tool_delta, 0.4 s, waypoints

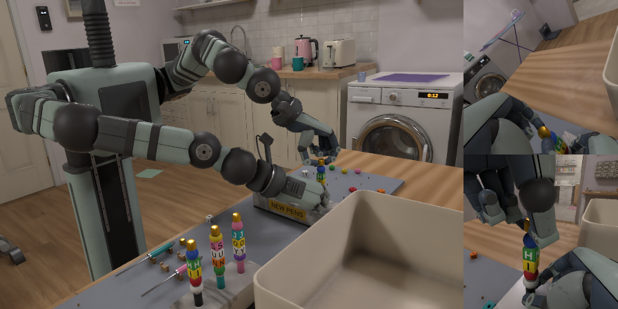R 156 343 673, 46 67 59, 79 0 -61, 2, tips 13 28 104, 14 49 106, 5 37 56, -8 35 50. L 161 269 676, 7 97 -24, -95 0 -30, 5, tips 14 -25 91, 15 -51 92, 5 -36 62, -9 -34 56. Base. Camera 410, -3 32 95, 100 8 0

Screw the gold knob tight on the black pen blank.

R500500500500500500498t501504499i501495499m500500500r500500500 L500500500488500544497t501497498i501505498m500500499r500499500 B500500500
